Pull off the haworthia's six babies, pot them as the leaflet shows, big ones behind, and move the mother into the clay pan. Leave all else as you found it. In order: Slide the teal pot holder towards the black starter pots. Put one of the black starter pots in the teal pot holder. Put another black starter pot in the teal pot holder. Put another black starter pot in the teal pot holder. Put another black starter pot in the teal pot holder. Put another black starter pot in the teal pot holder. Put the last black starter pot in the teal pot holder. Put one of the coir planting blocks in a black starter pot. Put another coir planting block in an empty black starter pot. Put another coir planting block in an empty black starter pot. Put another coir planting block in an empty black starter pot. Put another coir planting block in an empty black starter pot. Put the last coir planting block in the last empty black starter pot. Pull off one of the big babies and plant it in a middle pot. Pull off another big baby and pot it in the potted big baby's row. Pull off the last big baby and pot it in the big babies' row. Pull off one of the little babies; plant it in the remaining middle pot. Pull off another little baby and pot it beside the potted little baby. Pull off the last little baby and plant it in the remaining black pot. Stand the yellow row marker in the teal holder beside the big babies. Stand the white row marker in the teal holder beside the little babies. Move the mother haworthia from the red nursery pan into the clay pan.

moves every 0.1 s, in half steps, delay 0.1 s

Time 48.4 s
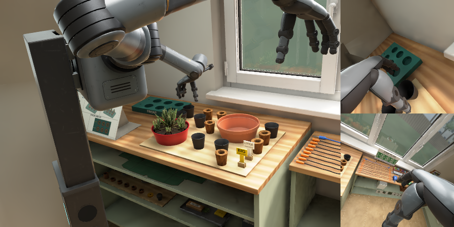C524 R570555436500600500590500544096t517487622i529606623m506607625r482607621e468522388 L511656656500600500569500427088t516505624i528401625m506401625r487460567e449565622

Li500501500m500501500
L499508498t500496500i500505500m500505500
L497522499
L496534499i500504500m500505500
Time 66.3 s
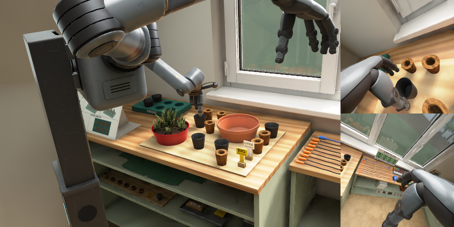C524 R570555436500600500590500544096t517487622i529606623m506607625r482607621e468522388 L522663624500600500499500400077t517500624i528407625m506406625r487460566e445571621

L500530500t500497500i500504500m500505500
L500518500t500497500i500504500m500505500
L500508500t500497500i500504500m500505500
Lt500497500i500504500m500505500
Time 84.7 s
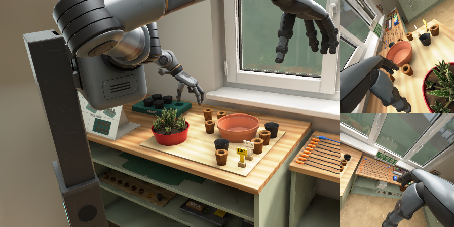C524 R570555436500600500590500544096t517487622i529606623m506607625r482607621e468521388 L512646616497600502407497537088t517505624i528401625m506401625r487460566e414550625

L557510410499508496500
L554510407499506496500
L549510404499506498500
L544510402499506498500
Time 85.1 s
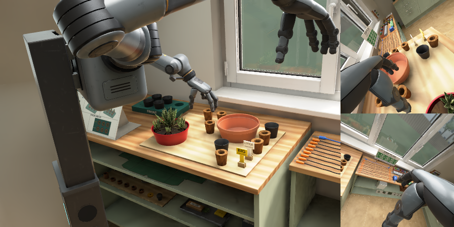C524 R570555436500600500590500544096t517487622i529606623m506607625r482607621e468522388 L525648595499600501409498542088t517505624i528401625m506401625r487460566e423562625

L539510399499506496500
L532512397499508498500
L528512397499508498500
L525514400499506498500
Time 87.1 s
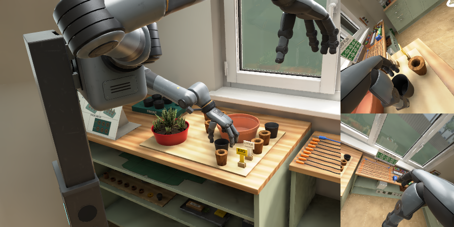C524 R570555436500600500590500544096t517487622i529606623m506607625r482607621e468522388 L538669553500600499413500550070t517496624i528410625m506410625r487460566e443594608

Lt500497500i500504500m500505500
Lt500497500i500504500m500505500
Lt500497500i500504500m500505500
Lt499497500i500504500m500505500
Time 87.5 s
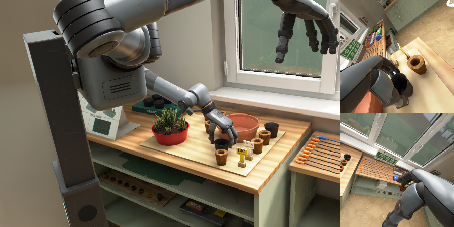C524 R570555436500600500590500544096t517487622i529606623m506607625r482607621e468522388 L538670553500600499413500550060t517493624i527416625m506417625r487460566e443595607

Lt499497500i500504500m500505500
Lt500497500i500505500m500505500
Lt500496500i500505500m500505500
Lt500501500i500505500m500501500
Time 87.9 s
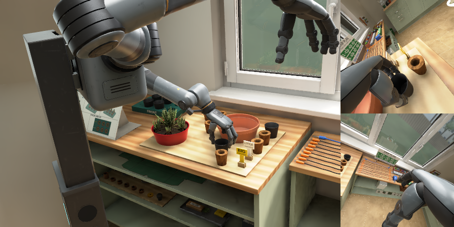C524 R570555435500600500590500544096t517487622i529606623m506607625r482607621e468522388 L538670553500600499413500550053t517491624i527420625m506422625r487460566e443595607

L498496501i500501500m500501500
L498482501t500496500i500501500m500503499
L500464500t501490499i500502499m500505498r500500497e502482514
L501448502t501487499i500504499m500505498e502474520
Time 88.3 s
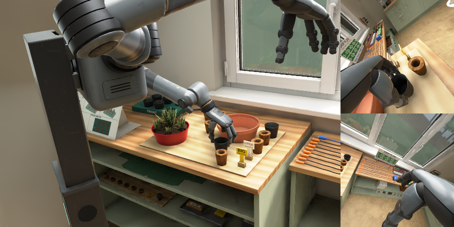C524 R570555436500600500590500544096t517487622i529606623m506607625r482607621e468522388 L538666553500600499413500550051t517491624i526422625m506423625r487460566e443593609

L498440507t501489499m500505499r500500497e497470522
L491446530t500489499i500506499m500507499r500500497e486462530
L482458554r500500497e474454536
L474466576500496500500i500506500r500500497e460448538
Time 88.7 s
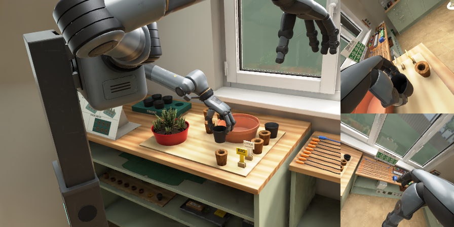C524 R570555435500600500590500544096t517487622i529606623m506607625r482607621e468521388 L537656558500600500413500550049t517489623i526423624m506424624r487459562e441587613

L470468591500490500500
L468476598501488502500r500499497
L469486600501486502500
L471494601501484502500
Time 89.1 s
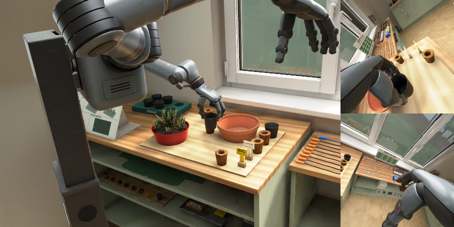C524 R570555436500600500590500544096t517487622i529606623m506607625r482607621e468522388 L529649581500600500409500542049t517489623i526423625m506424624r487459558e428573622

L471498601501482502500r500499498
L472502603501480502500
L472504603501480502500
L471506601501480502500
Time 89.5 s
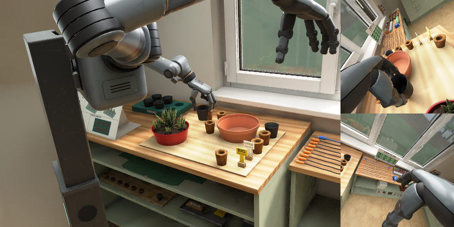C524 R570555436500600500590500544096t517487622i529606623m506607625r482607621e468522388 L524649601499600500405499530049t517489623i526423625m506424624r486458556e422566624

L472508603501480502500
L472510603500478500500
L471510601500478500500
L471510601500478500500e494480502
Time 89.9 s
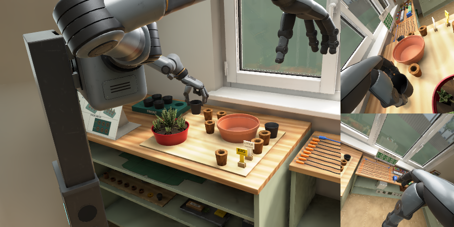C524 R570555436500600500590500544096t517487622i529606623m506607625r482607621e468522388 L517651623498600499401499514049t517489623i526423625m506424624r486458556e417559625

L472510603502476499500e496484501
L471510601502476499500
L470510602502478499500
L471508601501480497500
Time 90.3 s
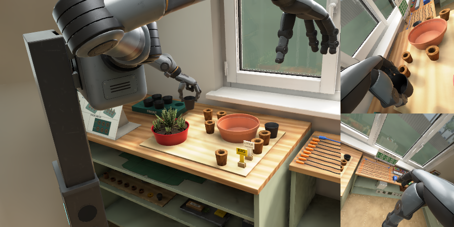C524 R570555436500600500590500544096t517487622i529606623m506607625r482607621e468521388 L511654646499600499400499497049t517489623i526423625m506424624r486458556e416556625

L470508602500480500500
L468508603500480500500
L467508601502482499500
L466508599502486499500
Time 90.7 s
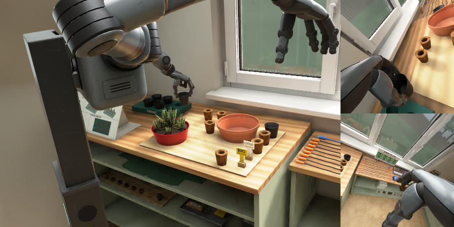C524 R570555436500600500590500544096t517487622i529606623m506607625r482607621e468521388 L504656669500600499402500482049t517489623i526423625m506424624r486458556e417558625

L468510592502488499500
L476516571
L485518545
L492510521
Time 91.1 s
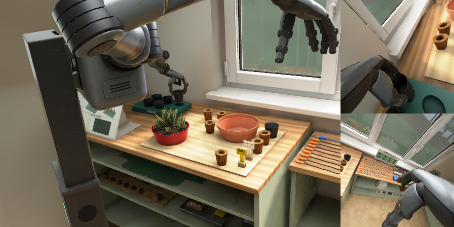C524 R570555436500600500590500544096t517487622i529606623m506607625r482607621e468521388 L498659686500600500403500475049t516489623i526423625m506424624r486458556e422567624

L498502507
hold
hold
L499510498
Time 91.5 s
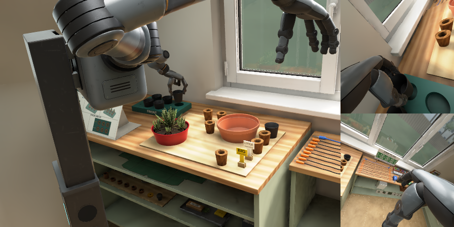C524 R570555435500600500590500544096t517487622i529606623m506607625r482607621e468521388 L497659688500600500403500475049t517489623i526423625m506424624r486458556e424569623

L499520498
L501526497
L500528500
L500530500
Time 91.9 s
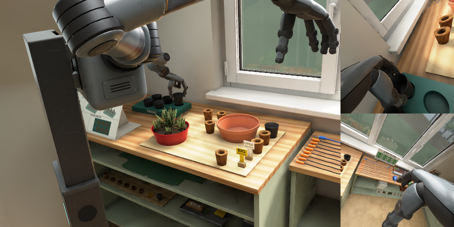C524 R570555436500600500590500544096t517487622i529606623m506607625r482607621e468521388 L497664688500600500403500475049t517489623i526423625m506424624r486458556e426572622

L500528500
L500520500
L500514500500500500500
hold
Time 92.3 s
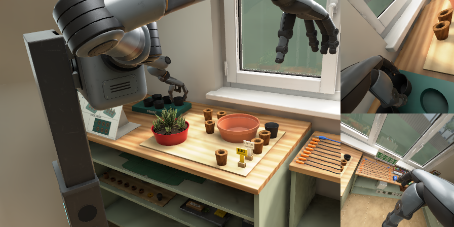C524 R570555436500600500590500544096t517487622i529606623m506607625r482607621e468521388 L497669688500600500403500475049t516489623i526423625m506424624r486458556e430576621

L500502500
hold
hold
L500500500t501492500i500504500m500504500
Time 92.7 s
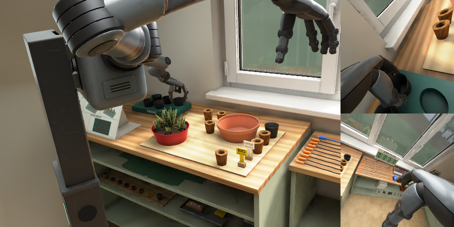C524 R570555436500600500590500544096t517487622i529606623m506607625r482607621e468521388 L497670687500600500403500475049t516489623i526423625m506424624r486458556e431577620

L500502500t500497500i500501500m500501500
Lt500501500i500499500m500499500
Lt500501500i500499500
Lt500502500i500498500m500498500
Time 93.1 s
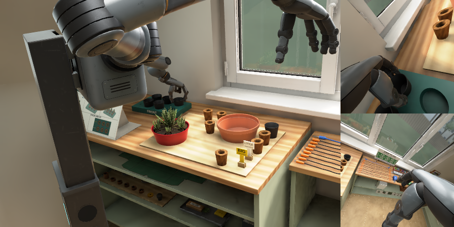C524 R570555436500600500590500544096t517487622i529606623m506607625r482607621e468521388 L497670688500600500403500475052t516491623i526422625m506423625r486458556e431577620

L500496500t500502500i500498500m500498500
L500480500t500505500i501493500m500493500r500501502e488480510
L500462500t501509500i501488500m500487500r500501505e475464514
L508452491t501513500i502484500m500483500r500501505
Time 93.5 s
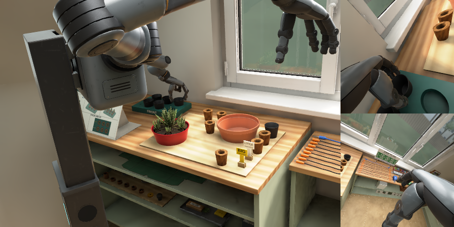C524 R570555436500600500590500544096t517487622i529606623m506607625r482607621e468521388 L497667688500600500403500475060t516494624i527417625m506418625r487458557e430575621

L518452477t500511500i501487500m500486500r500501506
L535450459t500505500r500501505
L553448441t500501500r500501504
L561450428r500500503
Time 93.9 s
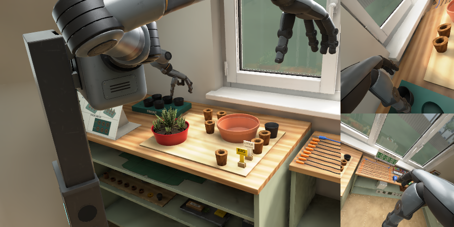C524 R569555436500600500590500544096t517487622i529606623m506607625r482607621e468521388 L503656681500600500403500475088t517506624i528402625m506402625r487460564e423565624

L566456424498500501500
L568464424
L569470421
L569474421500498500500
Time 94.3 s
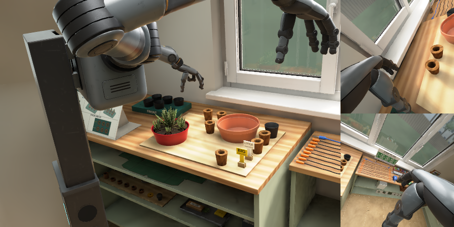C524 R570555435500600500590500544096t517487622i529606623m506607625r482607621e468521388 L520646662500600500403500475087t517506624i528401625m506401625r487460567e423557626

L569478419501498502500
L571480419503498501500
L571482421
L571486419502500499500e541524495
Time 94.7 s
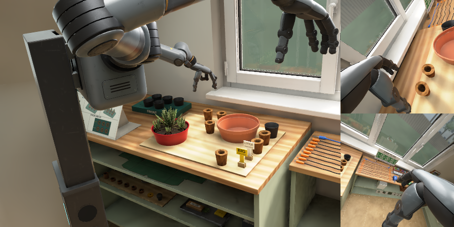C524 R570555436500600500590500544096t517487622i529606623m506607625r482607621e468521388 L533642647499600501404499474087t517506624i528401625m506401625r487460567e427560625

L571488419504500499500e548526493
L571488419504500501500
L573488418
L573486418503498503500
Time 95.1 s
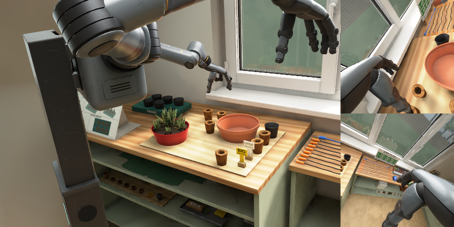C524 R570555436500600500590500544096t517487622i529606623m506607625r482607621e468522388 L549639629499600503404499474087t517506624i528401625m506401625r487460567e437566624

L571486419504496505500
L573484420502492508500
L573482420502490508500e591508463
L574480422502490508500
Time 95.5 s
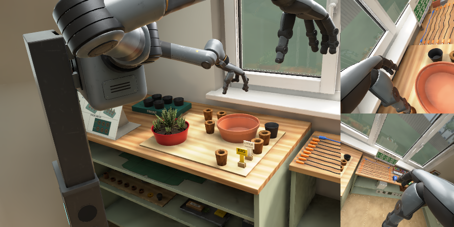C524 R570555436500600500590500544096t517487622i529606623m506607625r482607621e468521388 L565636611494600505405496469087t517506624i528401625m506401625r487460567e454572618

L574478424501492510500
L574474424501492508500
L575468426502494506500
L574468430501496504500
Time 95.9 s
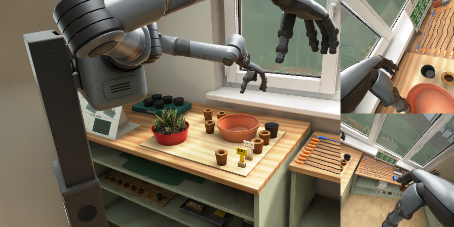C524 R570555436500600500590500544096t517487622i529606623m506607625r482607621e468522388 L582631594487599505408490462088t517506624i528401625m506401625r487460567e474572606

L570472438501496502500
L556486451e557478434
L538498467
L517502486
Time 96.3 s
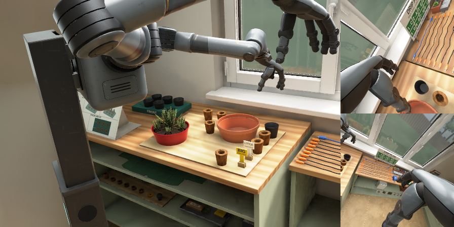C524 R570555435500600500590500544096t517487622i529606623m506607625r482607621e468522388 L595626581484599505409488460088t517506624i528401625m506401625r487460567e490568590

hold
hold
R499498503 L499502503500500500500
R500500500
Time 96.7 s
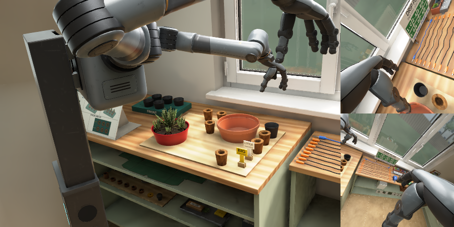C524 R569555436500600500590500544096t517487622i529606623m506607625r482607621e468521388 L596627581485599505409488460088t517506624i528401625m506401625r487460567e492567587

L501500497
hold
R500506500e500508500 L500506500e500508500
R498520501e500522500 L499520503e500522500
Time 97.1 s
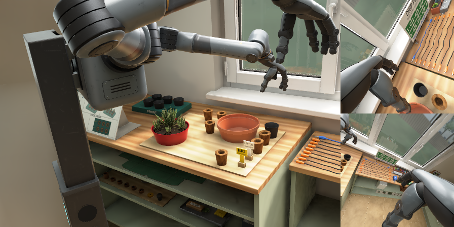C524 R570556435500600500590500544096t517487622i529606623m506607625r482607621e468522388 L597627580485599505409488460088t517506624i528401625m506401625r487460567e492568586

R498534501e500534500 L498536501e500534500
R500546500e498538501 L500546500e499542498
R502550499e498540501 L502550499e501544496
R500546500e498540501 L500546500e501542497
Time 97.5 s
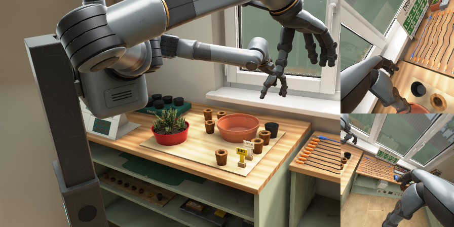C524 R570564436500600500590500544096t517487622i529606623m506607625r482607621e467528388 L597636580485599505409488460088t517506624i528401625m506401625r487460567e492574586

R498538501e500538500 L500538500e500538500
R498536501e500538500 L500534500e500538500
R498536501e500538500 L500534500e501538502
R500538500e500540500 L500540500e501540502
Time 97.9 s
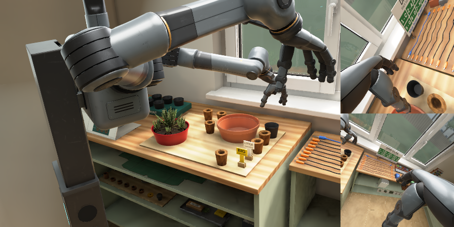C524 R569573436500600500590500544096t517487622i529606623m506607625r482607621e467536388 L597644580485599505409488461088t517506624i528401625m506401625r487460567e492583586

R500542500e500542500 L500542500e500542500
R500540500e500542500 L500540500e500542500
R500538500e502542499 L498538501e501540502
R500530500e502542499 L498530501e499536504
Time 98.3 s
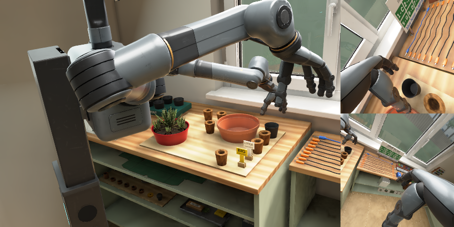C524 R570582435500600500590500544096t517487622i529606623m506607625r482607621e467546388 L597654580485599505409488461088t517506624i528401625m506401625r487460567e492592586

R500516500e502530499 L500518500e501524502
L500504500
hold
hold
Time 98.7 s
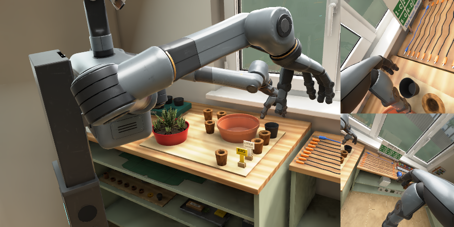C524 R570585435500600500590500544096t517487622i529606623m506607625r482607621e468552388 L597656580485599505409488461088t517506624i528401625m506401625r487460567e492597586

R498502501
hold
L501508502t500495500i500504500m500504500
L501518502
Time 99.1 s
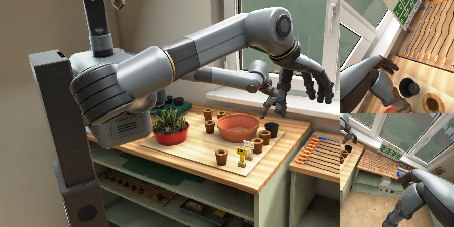C524 R570585436500600500590500544096t517487622i529606623m506607625r482607621e468552388 L597657580485599505409488461087t517505624i528402625m506401625r487460567e492597586

L498528501m500504500
L498536501t500496500i500503500m500504500
L500540500t500495500m500504500
L501542502i500503500m500504500
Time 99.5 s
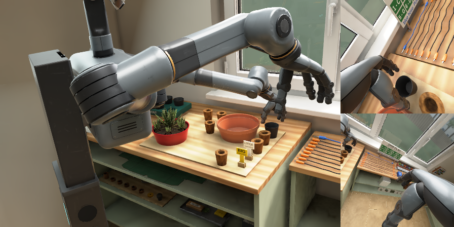C524 R570585436500600500590500544096t517487622i529606623m506607625r482607621e468552388 L596665581485599505409488461074t517498624i528407625m506408625r487460567e492600584

L501536502t500496500i500503500m500505500
L500526500t500496500m500505500
L500514500t500496500i500503500m500505500
L500506500t500496500i500503500m500505500
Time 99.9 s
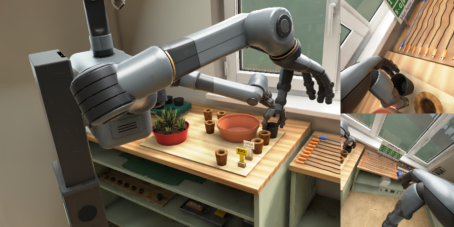C524 R570585435500600500590500544096t517487622i529606623m506607625r482607621e468552388 L597671581485599505409488461065t517494624i527410625m506413625r487460567e493603581

Lt500496500m500505500
Lt500496500i500503500m500505500
Lt500496500i500503500m500506500
Lt500496500m500506500
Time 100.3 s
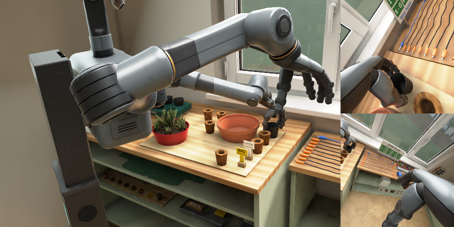C524 R570585435500600500590500544096t517487622i529606623m506607625r482607621e468552388 L597671581485599505409488461057t517490624i527413625m506419625r487460567e493603581

Lt500501500i500503500m500501500
Li500503500
Li500504500
Li500504500
L500490500i500504500
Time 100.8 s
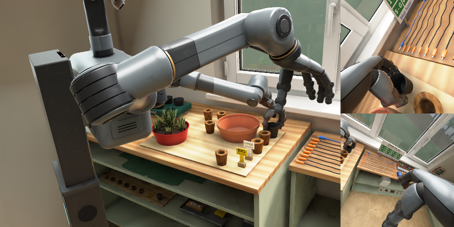C524 R570585435500600500590500544096t517487622i529606623m506607625r482607621e468552388 L597671581485599505409488461055t517490624i527418625m506420625r487460567e493603581

L500472500i500505500
L500452500i500505500
L498440501t500496500i500501499m500503499
L493434511t500491500i500501500m500504499r500500498
